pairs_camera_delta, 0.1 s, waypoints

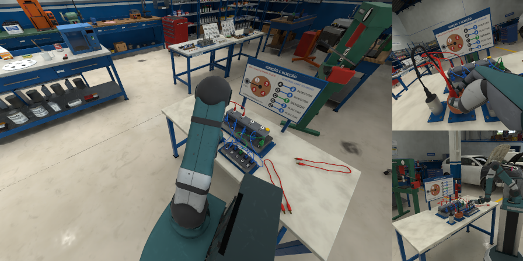R 95 8 886, -33 -24 91, 91 -32 25, 3, tips 15 33 124, 16 58 125, 6 45 62. Base. Head -61 46. Camera 1626, 0 -69 -72

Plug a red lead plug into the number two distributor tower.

position x=+11 y=+2 z=-2 rotation rx=-0.2 ry=+0.2 rz=-0.4 grip=-3 thumb thumb_x=+1 thumb_y=+16 thumb_z=-6 index index_x=+3 index_y=-15 index_z=-6 middle middle_x=+0 middle_y=+0 middle_z=+0 | base forward=+0 left=+0 turn_left=+0.0
